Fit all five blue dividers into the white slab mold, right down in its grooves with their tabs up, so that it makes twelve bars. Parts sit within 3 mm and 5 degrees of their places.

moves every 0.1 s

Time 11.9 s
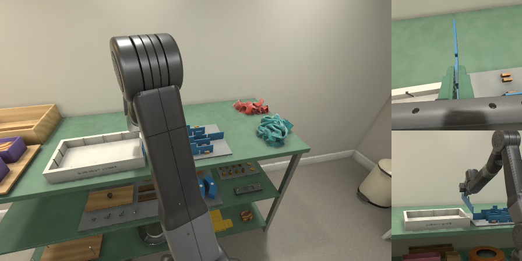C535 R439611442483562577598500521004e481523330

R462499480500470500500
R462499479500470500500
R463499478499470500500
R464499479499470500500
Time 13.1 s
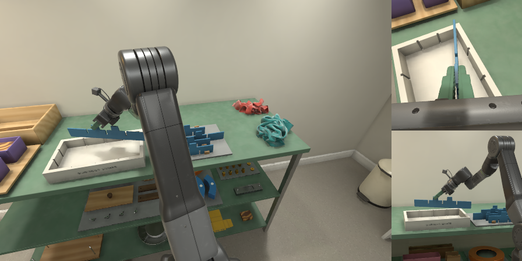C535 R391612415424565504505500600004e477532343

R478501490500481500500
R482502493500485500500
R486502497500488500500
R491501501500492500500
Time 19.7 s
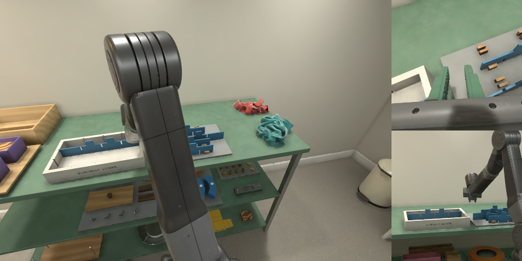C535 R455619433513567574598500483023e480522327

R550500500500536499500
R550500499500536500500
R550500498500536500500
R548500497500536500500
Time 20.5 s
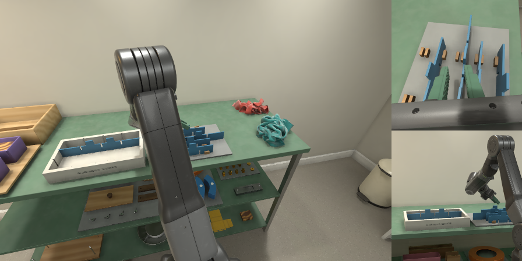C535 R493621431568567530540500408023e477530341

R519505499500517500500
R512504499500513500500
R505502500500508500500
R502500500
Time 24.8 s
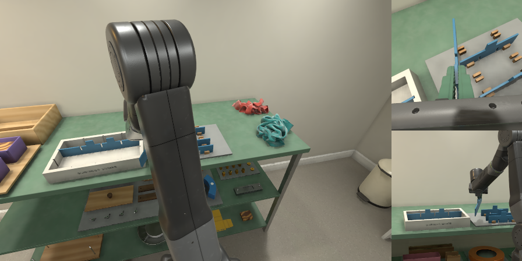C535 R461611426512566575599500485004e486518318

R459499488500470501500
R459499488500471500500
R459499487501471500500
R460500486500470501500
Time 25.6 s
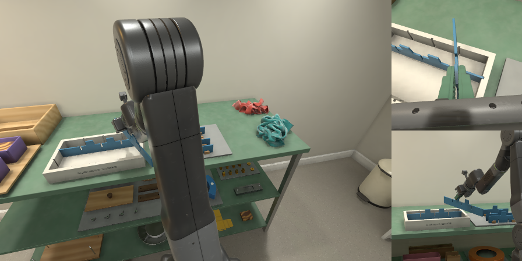C535 R424611414450566556574499567004e488517317

R462499483499471500500
R462498483499471500500
R463499483499471500500
R463499483500471500500
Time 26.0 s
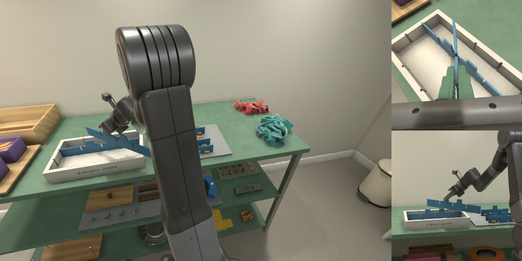C535 R407611406431566529539499592004e486520324

R464499483500472500500
R467499484500474500500
R470499486500476500500
R473500488500478500500
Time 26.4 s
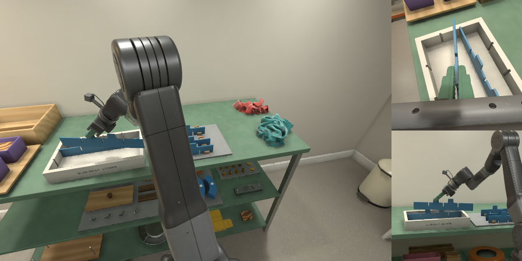C535 R393611399426567501501499600004e480525333

R477502491500481500500
R483502494500485500500
R487501496500489500500
R491500499500492500500
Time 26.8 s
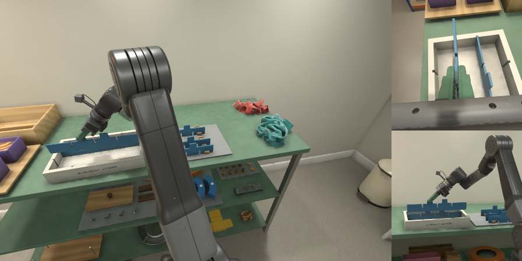C535 R385613397428568486480499598004e475530340

R495500501500495500500
R498500501500497500500
R500499500
hold
hold
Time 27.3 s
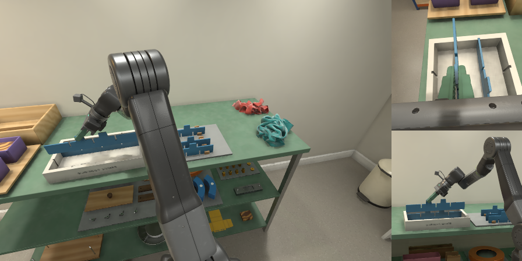C535 R384613398428568483476499597004e473532342

R502503499
R503508499
R503511499
R502512498
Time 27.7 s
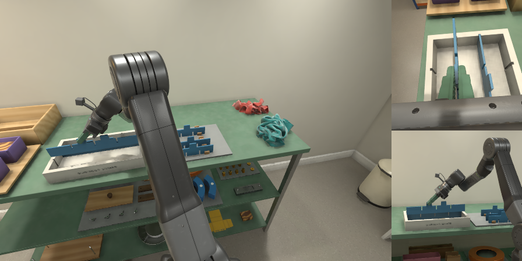C535 R384617398428568483476500597004e473533343

R501511498
R501509499
R501508499
R501508499
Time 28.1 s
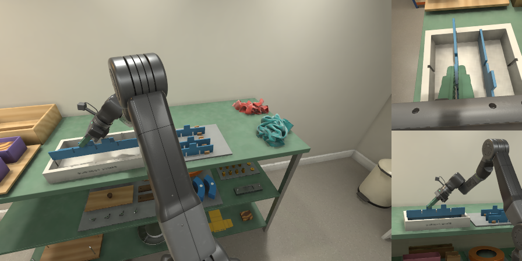C535 R384622398428567483476500597004e472534345

R501509499
R501510499
R501511499
R501512499
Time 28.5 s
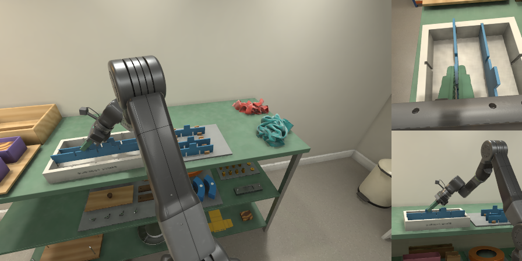C535 R384627398428567483476499597004e471536346

R501512499
R501511499
R501508499
R501506499
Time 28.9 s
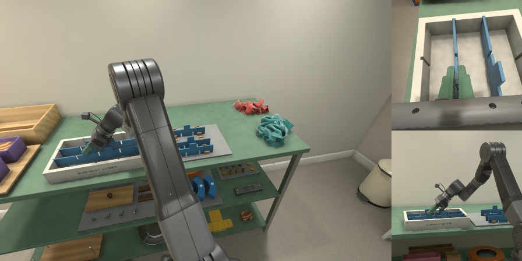C535 R384632398428567483476499597004e469538348

hold
hold
R501499499500500500500
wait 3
R501499499500500500519
hold
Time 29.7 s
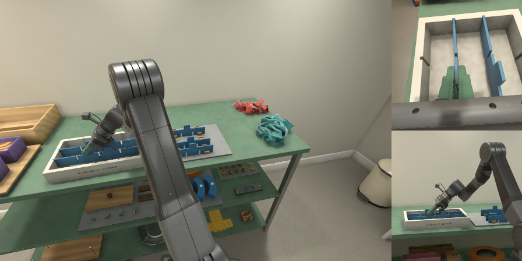C535 R384632398428567483477500597004e469538349

hold
hold
hold
R501495499
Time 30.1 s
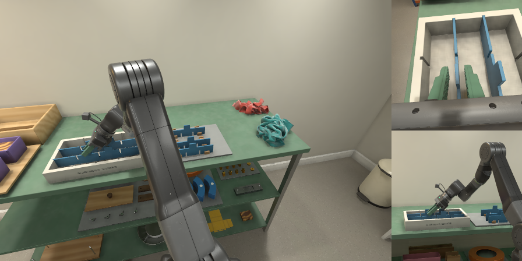C535 R384632398428567483476500597023e469538349

R501490499
R503481499500502500500
R505473500500504500500
R508474503500508500500
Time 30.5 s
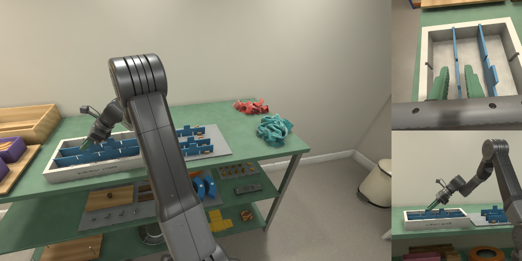C535 R386623398427567486481500598023e472535345

R511481508500513500500
R517489513500519500500
R522495518500523500500
R527498522500528500500
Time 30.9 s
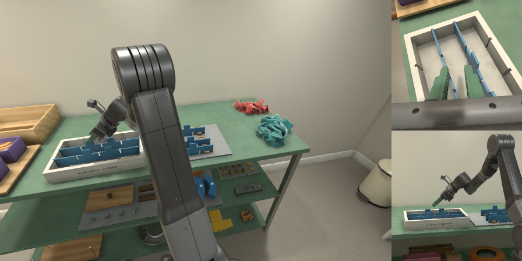C535 R393619405426567508511500599023e477529339

R531499526500532500500
R535499527501534500500
R537500527501535499500
R538499526500536499500
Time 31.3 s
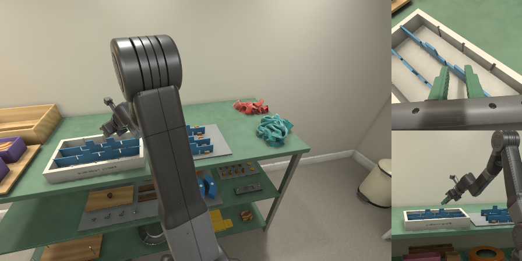C535 R408619417440567543559500581023e480524332

R540499525501537500500
R541499523502537500500
R542500521501536499500
R543499521501537500500
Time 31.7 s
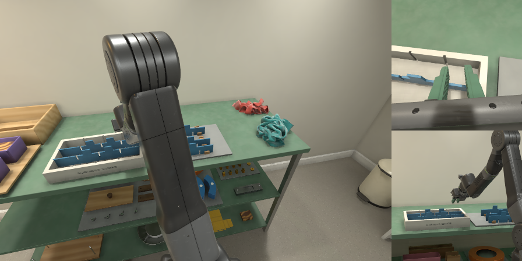C535 R426619427471567569592500539023e480523327

R543499519501537500500
R543499517501537499500
R544500515501537499500
R544500513501537500500
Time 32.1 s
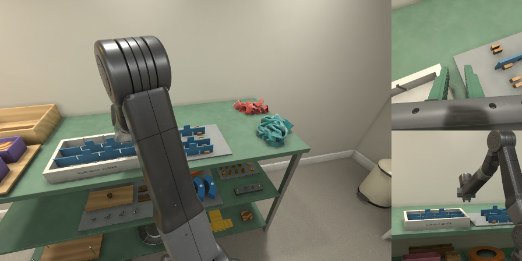C535 R446619435512566574599500484023e476524329

R543499512501537500500
R543499510500537499500
R542499509500536499500
R541500508501536499500
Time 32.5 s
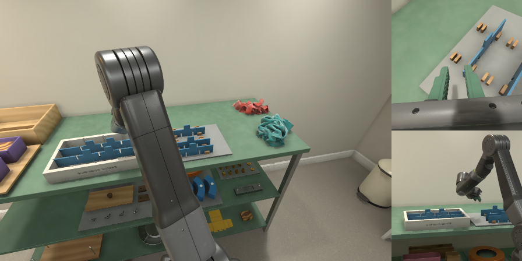C535 R464619439549566557576500435023e471530336

R541501507501535499500
R537503506500532500500
R531505506500529500500
R524506506500524500500
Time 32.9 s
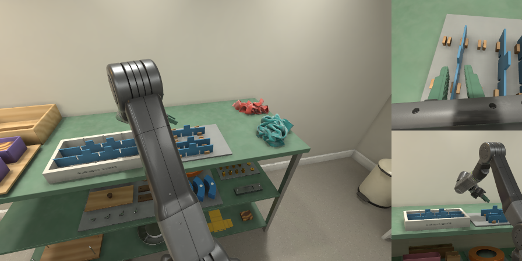C535 R479621442569566530539500408023e468538348

R518506505500519499500
R511504504500514499500
R504503504500509500500
R502501502501505500500
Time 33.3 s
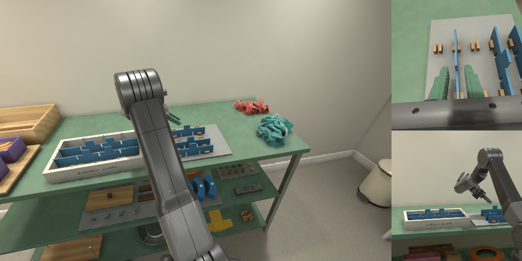C535 R483623444574566516522500402023e467545356

hold
R501499499
hold
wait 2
R508505502
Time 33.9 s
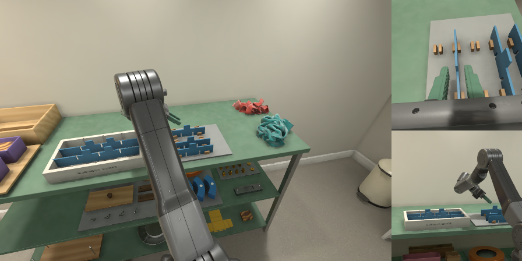C535 R483624444574565516521500402023e467546357

R515511504
R520516504
R520516503
R517514503
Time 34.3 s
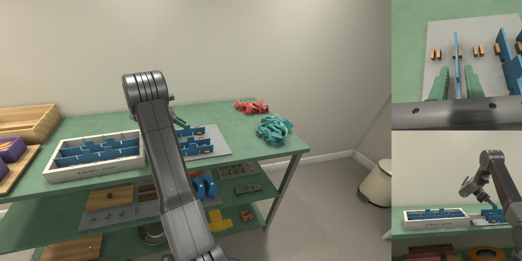C535 R491631446574565516521500402023e470548360

R512510502
R507504500
R503500499
hold
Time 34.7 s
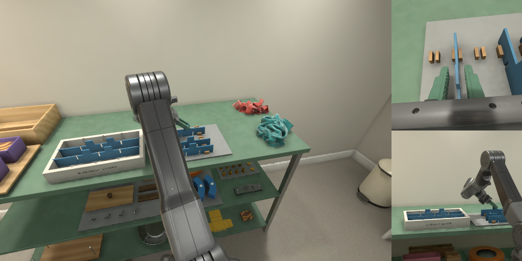C535 R493633446574565516521500402023e471548361

R501499499500500500477
hold
hold
hold
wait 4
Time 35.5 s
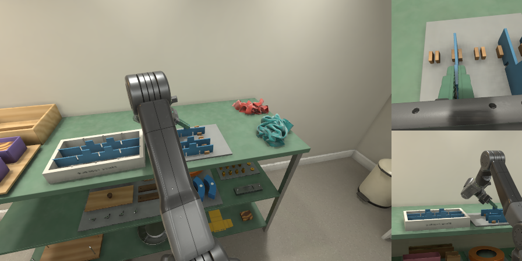C535 R493633446574565516521500402004e471549361

R500494499
R500486499
R500476499
R498468498500499500500
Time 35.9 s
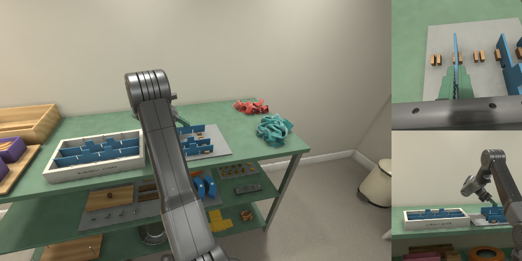C535 R493627446574565516521500402004e472546359

R491464496500496500500
R481465493500492500500
R468473491500488500500
R457482489500484500500
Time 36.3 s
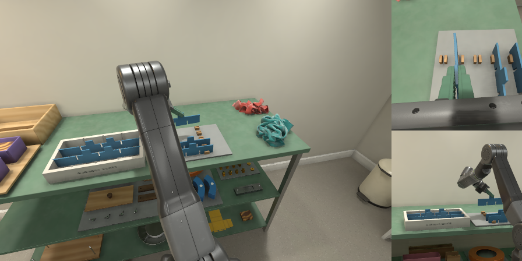C535 R484613444572565524532500405004e471539351

R448491487500481500500
R442496484499478500500
R439498483499477501500
R439499482500477501500
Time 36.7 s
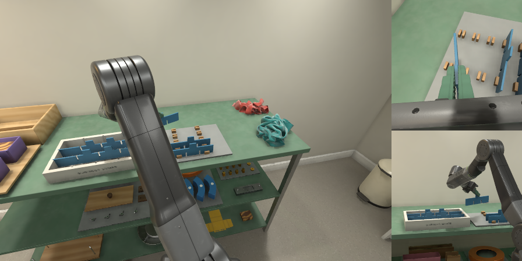C535 R459611438561566545560499420004e465534340

R440499481500477501500
R440500480500476501500
R440499479500476501500
R439500477500476501500
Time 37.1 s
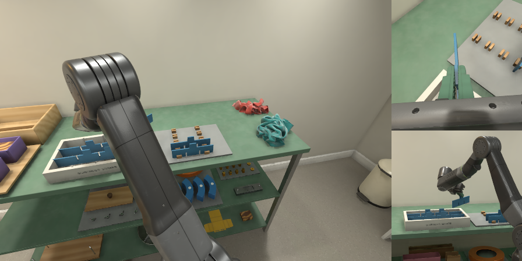C535 R432611430541566563584500446004e460531330

R439499476500476500500
R440499476500476500500
R441500475500476501500
R441501474500476501500
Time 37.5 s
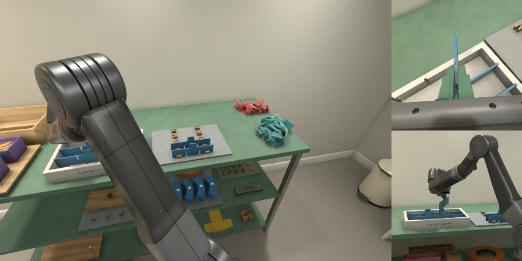C535 R405611420516566574598499480004e455530323

R442501474500476501500
R445502475500478501500
R453503478500481501500
R463503481500484500500
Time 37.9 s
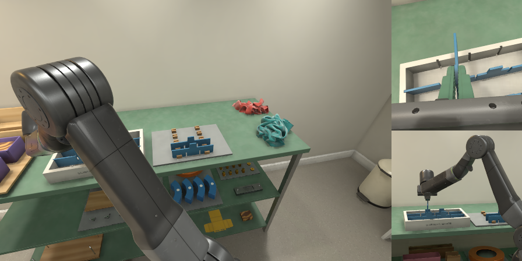C535 R381612410491566575599500512004e451531318

R476501487500489500500
R487500493500494501500
R495500497500497501500
hold
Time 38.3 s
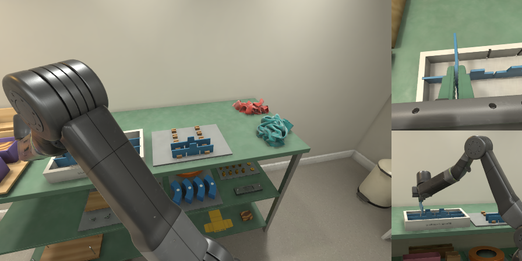C535 R373613406482566573597500523004e450531317

R501499499
hold
hold
R501503500
R502508500
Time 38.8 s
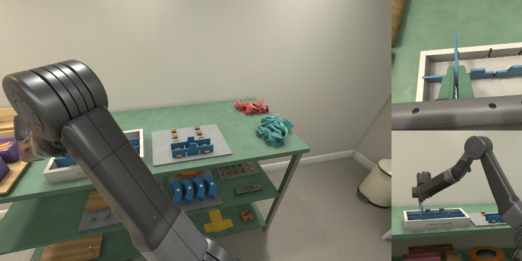C535 R373614406482566573597500524004e450532317

R502511500
R502512500
R501511500
R501509500
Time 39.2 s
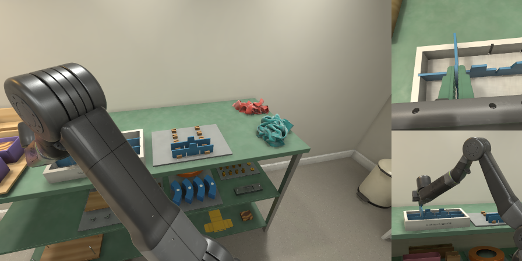C535 R374620406482566573597500523004e448533319

R501508499
R502508499
R501509500
R501511500
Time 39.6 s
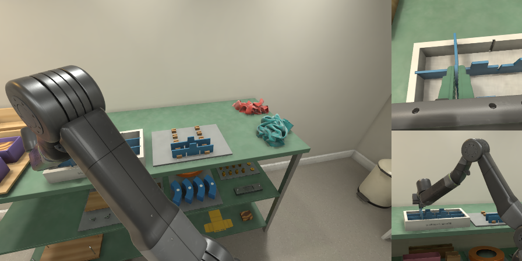C535 R374624406482566573597500523004e447534320

R501512499
R501512499
R501512500
R501511500
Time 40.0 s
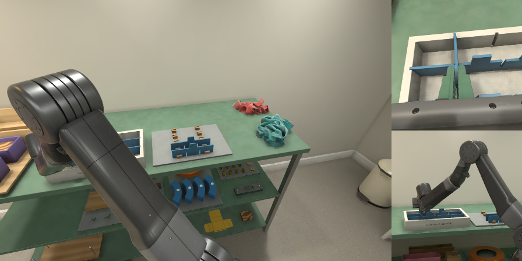C535 R374630406482566573597500523004e445537322

R501509499
R501506499
R501503499
hold
hold
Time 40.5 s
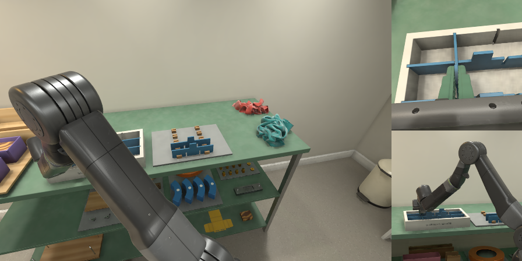C535 R374632406482565574597500524004e444538323

R501499500
hold
hold
hold
R501499499500500500520
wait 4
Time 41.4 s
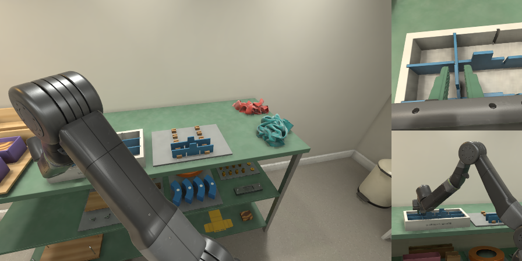C535 R374632406482565574597500523024e444538323

hold
hold
R501496499
R501490500
R505481500500501500500
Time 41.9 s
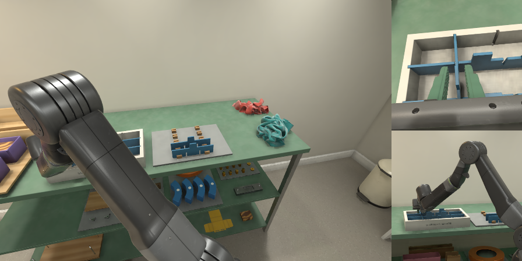C535 R374630406482565574597500524024e444537322

R510474500500503500500
R520475503500507500500
R531480506500511500500
R543489509500517500500
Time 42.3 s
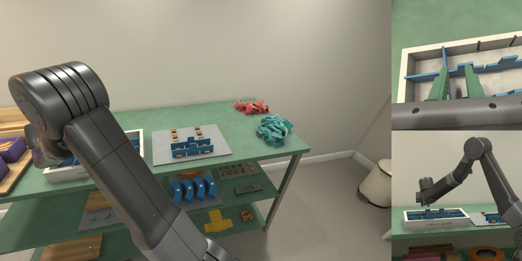C535 R382620408489566575599500514024e450532319

R553495511499521500500
R559499512498523499500
R562499512499524499500
R562499511499525500500
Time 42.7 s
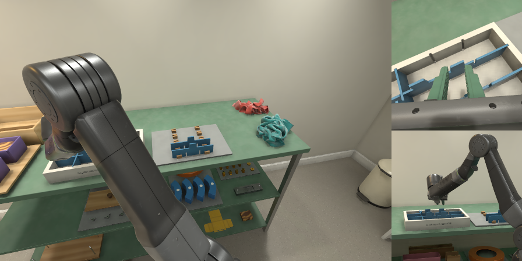C535 R406619412514567573598500481024e455529320

R563499510499526500500
R563499510500526500500
R563500509500526499500
R563500507500526499500
